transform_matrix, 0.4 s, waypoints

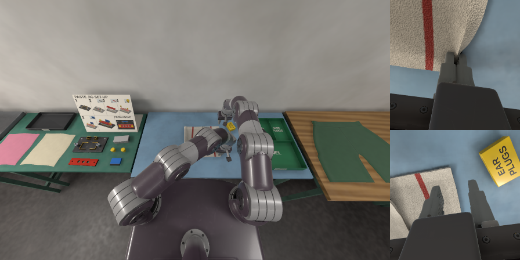R 622 -208 92, 16 2 -99, 0 -100 -2, 38. L 400 -181 15, 6 7 -100, -2 -100 -7, 5. Base. Head 0 56. Camera 14 -2 878, 56 0 -83, 0 -100 0
right matrix: 0.987 -0.001 0.160 0.622 -0.003 -1.000 0.015 -0.208 0.160 -0.016 -0.987 0.092; gripper: 0.038
left matrix: 0.998 -0.023 0.059 0.400 -0.027 -0.998 0.065 -0.181 0.057 -0.067 -0.996 0.015; gripper: 0.005
base: 0.000 0.000 0.000
head: 0.001 0.971

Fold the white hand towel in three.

right matrix: 0.987 -0.018 0.157 0.626 -0.026 -0.998 0.053 -0.195 0.156 -0.057 -0.986 0.066
left matrix: 0.999 -0.024 0.041 0.399 -0.024 -1.000 0.005 -0.177 0.041 -0.006 -0.999 0.013; gripper: 0.000
head: 0.002 0.972
